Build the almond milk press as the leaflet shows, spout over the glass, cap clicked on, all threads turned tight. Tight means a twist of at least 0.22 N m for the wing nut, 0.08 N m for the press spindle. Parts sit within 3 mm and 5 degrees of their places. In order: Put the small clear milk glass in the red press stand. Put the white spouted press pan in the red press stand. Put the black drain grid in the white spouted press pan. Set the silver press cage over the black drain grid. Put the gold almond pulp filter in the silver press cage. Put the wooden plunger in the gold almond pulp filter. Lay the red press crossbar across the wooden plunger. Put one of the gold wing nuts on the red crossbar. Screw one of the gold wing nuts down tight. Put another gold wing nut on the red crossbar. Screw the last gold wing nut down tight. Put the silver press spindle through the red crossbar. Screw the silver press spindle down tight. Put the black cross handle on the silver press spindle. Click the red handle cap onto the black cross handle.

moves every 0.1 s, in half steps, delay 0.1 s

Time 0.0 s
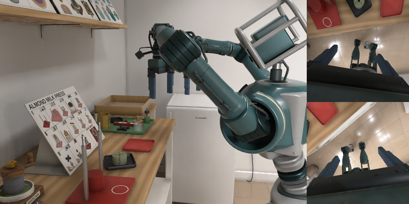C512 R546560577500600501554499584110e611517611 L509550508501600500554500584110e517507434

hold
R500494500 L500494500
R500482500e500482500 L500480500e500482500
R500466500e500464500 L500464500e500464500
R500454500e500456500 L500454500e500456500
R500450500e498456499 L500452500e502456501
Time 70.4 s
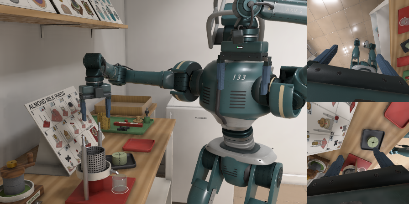C512 R446575525500600499585500552084e461542595 L560535444500600501424499565110e634492442

R488506609502500501500
R488504609
R486504607
R486504607
R489504607
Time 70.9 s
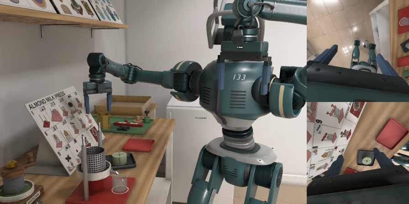C512 R442577555500600499585501553084e473544620 L560534444500600501424499565110e634492442

R488504609e557510557 Le501500498
R488504609e555510550
R488506606e557498547
R488506609e561476542 Le501498498
R488504609e559464535
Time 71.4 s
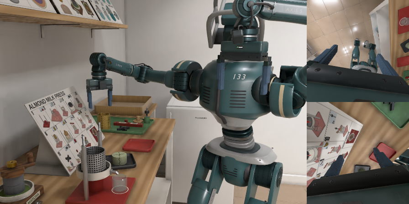C512 R439578585500600499585500553084e490545635 L560534444500600501424500565110e634492442

R488504609e557456529
R488504606
R486504607
R486508607
R488520603
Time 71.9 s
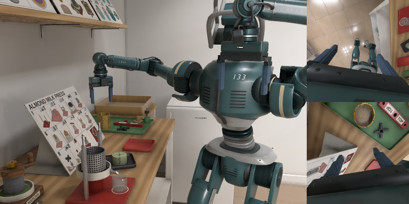C512 R436579615501600499585500553084e504537643 L560534444500600501424500565110e634492442

R490534594502500501500
R492552573
R496568541e505518504
R496566517
R497552503
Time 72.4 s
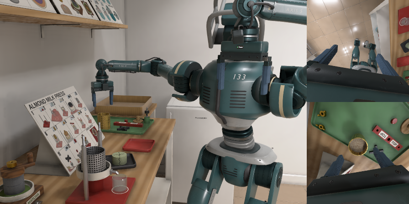C512 R434591637501600500585500553084e508538645 L560534444500600501424500565110e634492442

R500532500
R501514498
hold
hold
hold
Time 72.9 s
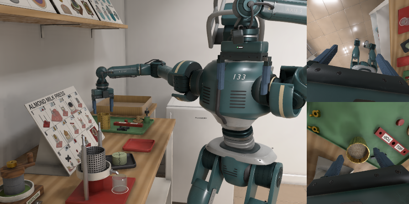C512 R434599638500600500585500553084e508540645 L560534444500600501424500565110e634492442

R500508497
R501518496
R501524496
R501522498
R500512500
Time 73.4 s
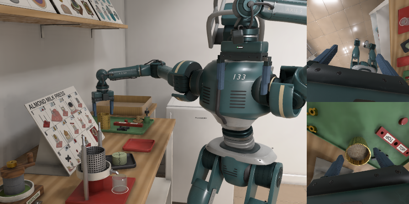C512 R434603637500600500585500553084e508540645 L560535444500600501424500565110e634492442

hold
hold
R500500500500500500480
hold
hold
hold
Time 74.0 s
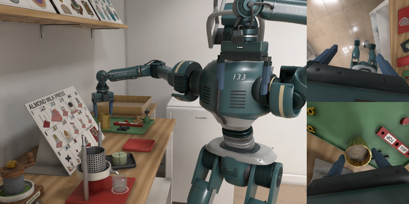C512 R434604637500600500585500553071e508540645 L560534444500600501424500565110e634492442

hold
hold
R500500500500500500494
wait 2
R500484500
R501466496
R507446480e509494502
R513432458500498500500e509494502
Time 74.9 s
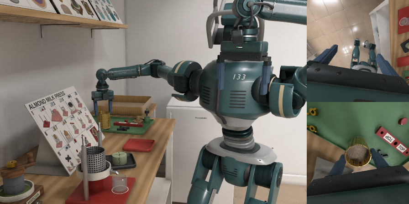C512 R434600637500600500585500553070e508539645 L560534444500600501424500565110e634492442

R521438433500496500500e509492502
R528454413500494500500e504494501
R530466404e494498498
R530474401498496499500
R530480399498494499500
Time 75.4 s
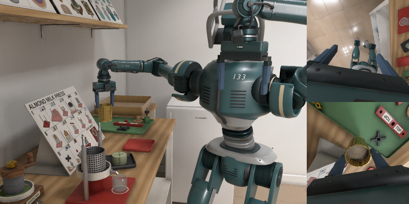C512 R440586618500600501583500555070e509538645 L560535444500600501424500565110e634492442

R530480399498494499500
R531480400498494499500
R531482400500494500500e456506480
R531480397500494500500e447512475
R531480397498494499500e438510465
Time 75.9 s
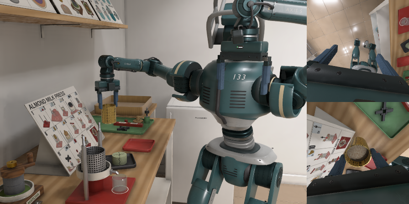C512 R448581590500600500580500560070e501538641 L560534444500600501424500565110e634492442

R531480400498496499500e435510459
R531480400500496500500e428512448
R531480400500494500500e425516440
R531482400498494499500
R530480399498494499500
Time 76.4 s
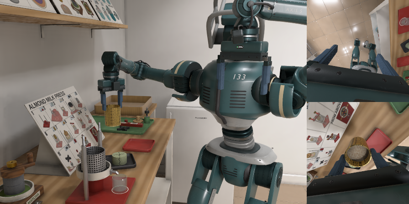C512 R457575561500600501577500564070e481541628 L560534444500600501424500565110e634492442

R531480400500494500500
R531478400500494500500
R531480400
R531480400498496499500e458490395 Le500500500
R530480399498494499500e470468403
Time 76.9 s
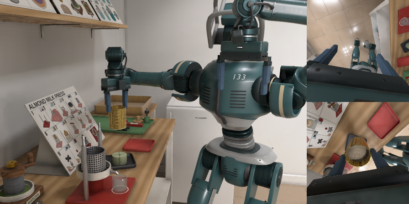C512 R465570533500600500574500567070e463546601 L560535444500600501424500565110e634492442

R531478397499494502500e479456405
R531480400499494502500e489450409
R531480400500494500500e499442409
R530480401498494499500e508438414
R525480400497494500500e513452411
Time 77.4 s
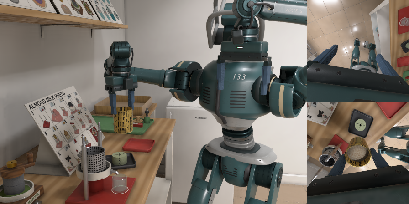C512 R473564505500600501570499571070e458533574 L560535444500600501424500565110e634492442

R517482398e517470407
R497490405498494499500
R476496418498492499500
R448504441499494502500
R425512461499494502500
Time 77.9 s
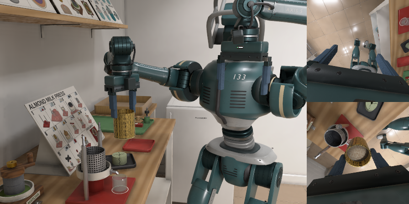C512 R475561479500600500566499575070e463526550 L560535444500600501424500565110e634492442

R409518474498494499500
R405520478498496499500
R424516484499496502500
R453512491
R476506497
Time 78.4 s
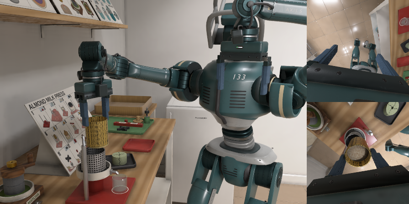C512 R454565471500600500563500578070e465528543 L559535444500600501424500565110e634492442

hold
hold
hold
R501506498
R503514497
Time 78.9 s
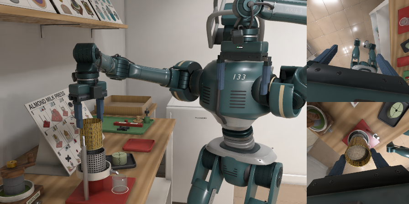C512 R451566471500600500562500578070e465528542 L560535444500600501424500565110e634492442

R503516497
R501514498
R500512500
R500510500
R500506500
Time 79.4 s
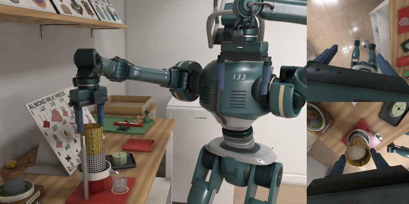C512 R451570470500600500562500578070e465530542 L560535444500600501424500565110e634492442

hold
hold
R500512500
R500528500
R502542501
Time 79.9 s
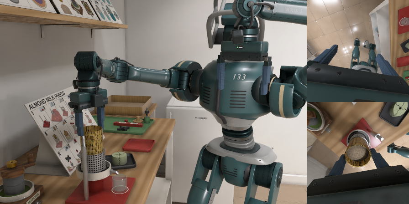C512 R451573470500600500562500578070e465531542 L560534444500600501424500565110e634492442

R502548501
R500546500
R500540500
R502528501
R502518501
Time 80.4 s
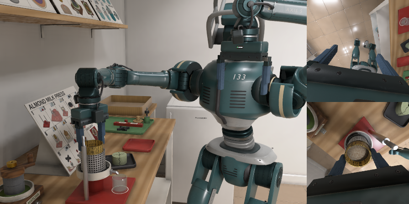C512 R451585470500600500562500578070e463537543 L560535444500600501424500565110e634492442

hold
R500500500
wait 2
R500500500498500499512
hold
R500502500
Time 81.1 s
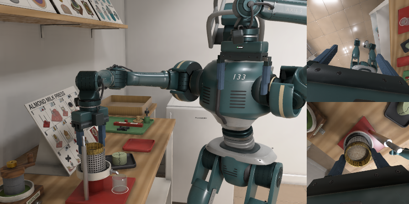C512 R451586470500600499562500578076e463538544 L560535444500600501424500565110e634492442

hold
R500492500
R502476501
R513464503
R530458508
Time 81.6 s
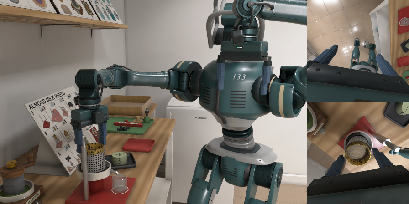C512 R451584470500600499562500578082e463537544 L560535444500600501424500565110e634492442

R552464519
R576480529e492484528
R580494543503500500500
R562504557
R532510573
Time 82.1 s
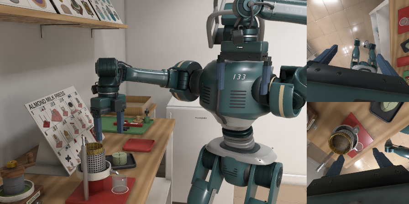C512 R467577477500600500562500578082e461533550 L560534444500600501424500565110e634492442

R505516589
R490518600
R483520602
R482520601
R482520601
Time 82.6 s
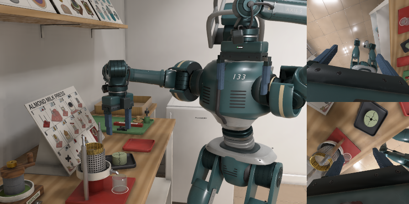C512 R469581501500600500562500578082e458537574 L560534444500600501424500565110e634492442

R482518601500500500500
R482518601
R480520602
R482518601
R483518599
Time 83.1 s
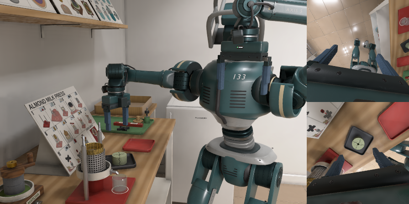C512 R464586529500600499562501578082e464542603 L560534444500600501424499565110e634492442

R483518596
R486514580
R490510555
R494506532
hold
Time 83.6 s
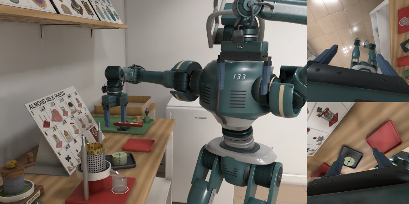C512 R461590552500600499562500578082e477545624 L560534444500600501424500565110e634492442

hold
R500500500
hold
B502501496
B508506483
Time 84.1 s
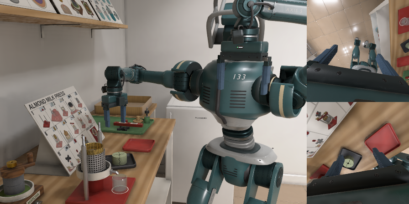C512 R460590554500600500562500578082e478545626 L560534444500600501424500565110e634492442

B516512465
B524517450
B528520441
B530521439
B528519442
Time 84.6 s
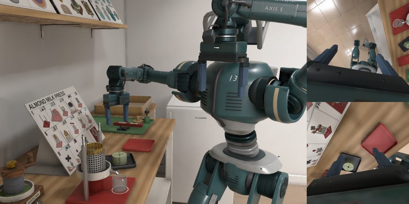C512 R462590561500600500574500567082e490545628 L542535436500600501436500577110e617492425

B523516451
B516512465
B508506483
hold
hold
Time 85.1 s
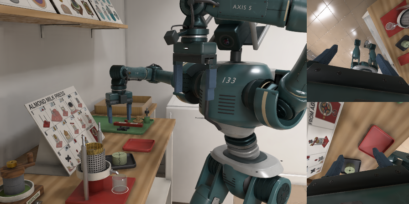C512 R464590566500600500583500556082e503545629 L526535432501600501447500585110e596492408

hold
hold
hold
hold
R503502515500500500460
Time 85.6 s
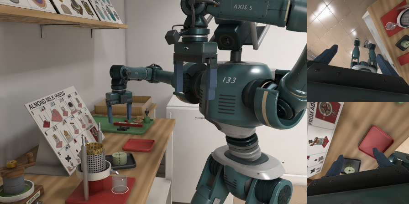C512 R464590566500600500583500556082e502545629 L526535432500600501447500585110e596492408

R504506532502500501460
R508512558502500501464
R511516581
R514518594
R514518597
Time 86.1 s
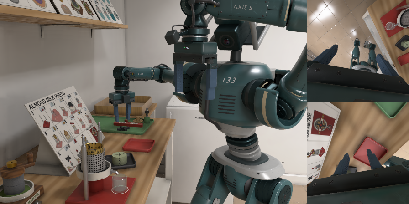C512 R466593581500600500583500556045e514545635 L526534432500600501447500585110e596492408

R514518597e583508517
R516518598e577508511
R516518598e573504508
R514518600e565502504
R513520598e552504500
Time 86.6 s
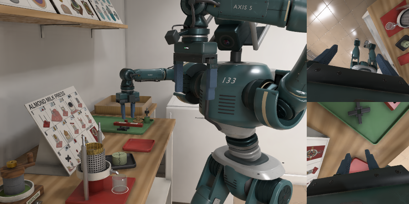C512 R470598608500600500583500556040e536547639 L526534432500600501447500585110e596492408

R513520598e544504498
R516518598e537502497
R516518598e534498498
R514518597e521502497
R516518598502500501500e518506497
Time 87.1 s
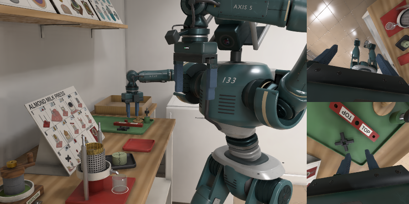C512 R475604635501600500583500556040e548547639 L526535432500600501447500585110e596492408

R514520597e508502499
R514520597e500506500
R512516593
R510516586
R509512566
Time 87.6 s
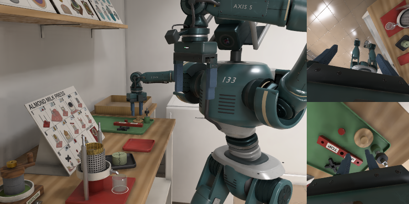C512 R479609662500600500583500556040e550549639 L526534432500600501447500585110e596492408

R504506541
R501502517
hold
R499500502
hold
hold
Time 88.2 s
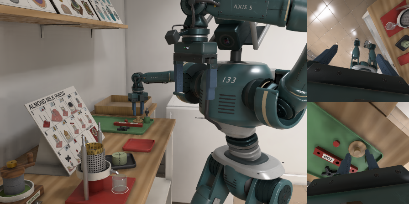C512 R480610670500600500583500556040e548549639 L526535432500600501447500585110e596492408

R501508496
R500516494
R500526497e501516498
R498532499
R498528499
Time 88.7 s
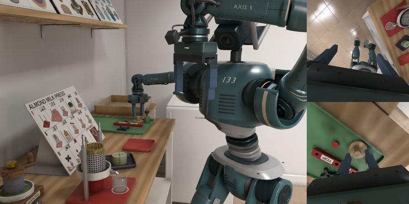C512 R480614669500600500583500556040e548550639 L526535432500600501447500585110e596492408

R500520500
hold
R500502500
R500500500500500500477
hold
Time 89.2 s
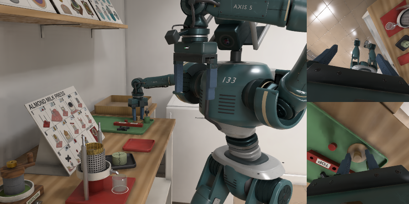C512 R480618669500600500583500556040e547552639 L526534432500600501447500585110e596492408

hold
hold
hold
hold
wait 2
R500486494
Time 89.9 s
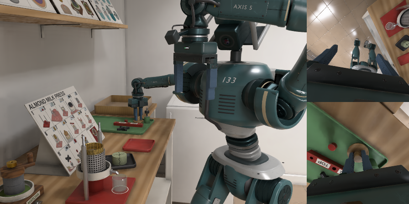C512 R480618669500600500583500556021e547552639 L526534432500600501447500585110e596492408

R499472486
R498464459
R499460428e523490498
R499464406e527494497
R498470398e521494497
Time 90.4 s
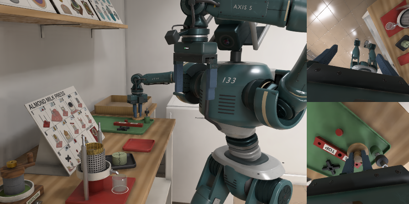C512 R479610657500600501583500556021e551549638 L526535432500600501447500585110e596492408

R498474395e513496498
R497478394
R497478394497498500500
R498478392e485496503
R497478394e473502503
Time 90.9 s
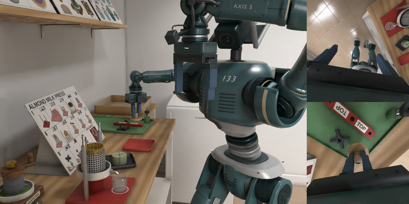C512 R479603628499600500582500557021e553547638 L526535432500600501447500585110e596491408

R497478394498500499500e462504504
R497476394
R498478392
R498478392498498499500
R497478394e416498496
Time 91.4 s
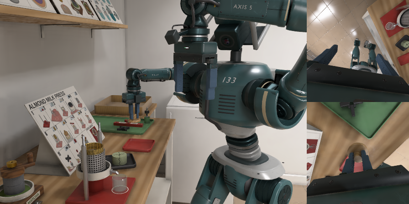C512 R478597599500600500582500557021e543546639 L526534432500600501447500585110e596492408

R497478394e407502491
R497476394e399502482
R497476394
R497478394
R498480395
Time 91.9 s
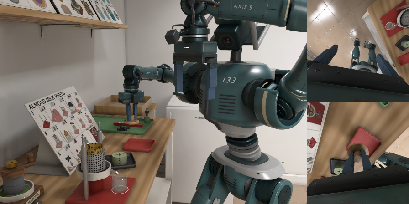C512 R477590569500600500582500558021e516545635 L526534432500600501447500585110e596492408

R498478392
R498476392498498499500
R498476395
R497476394e409484403
R497478394e422478401
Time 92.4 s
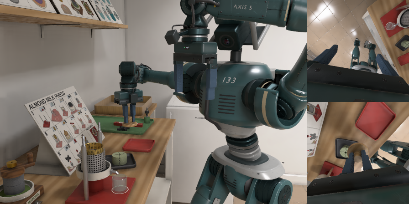C512 R476584540500600500581500558021e485543616 L526534432500600501447500585110e596492408

R497478394e433482394
R498478392e443486392
R498478395e457480394
R498476395500498500500
R497476394
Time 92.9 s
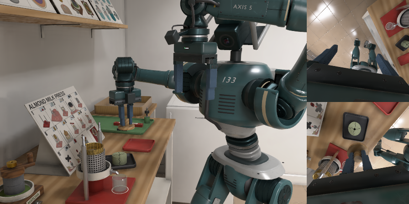C512 R475578510500600500581500558021e467538586 L526535432500600501447500585110e596492408

R495478395
R488480395
R477484398
R461494411
R444504427497498500500
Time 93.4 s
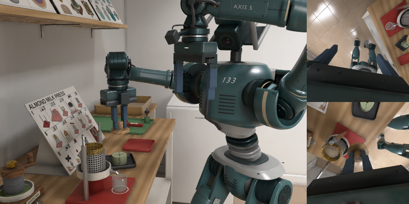C512 R471572482500600501581499559021e464533556 L526534432500600501447500585110e596492408

R424514450
R414520468
R428520482
R453514491
R476506497
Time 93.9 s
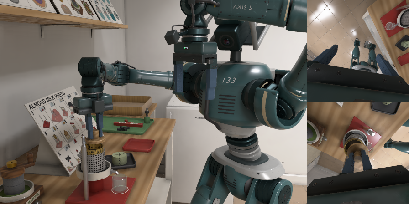C512 R453576471501600500581499559021e466535543 L526535432500600501447500585110e596492408

R492502501
hold
hold
R500508500
R501516498
R501516498
